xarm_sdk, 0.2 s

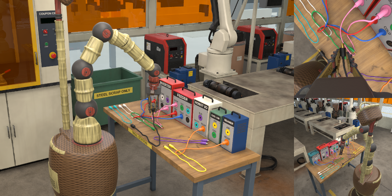R 502 44 132, 9 16 -98, 82 -58 -2, 20. Base. Camera -619 -1742 958, 49 81 -34, 86 -51 1
arm.set_servo_cartesian([502.4, 44.4, 132.2, -178.6, -10.7, 54.5])
arm.set_gripper_position(126)
base.move(0.0, 0.0, 0.0)

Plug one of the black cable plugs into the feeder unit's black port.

arm.set_servo_cartesian([521.4, 25.6, 141.7, -179.1, -10.3, 45.1])
arm.set_gripper_position(1)
base.move(0.1, 0.0, 0.0)
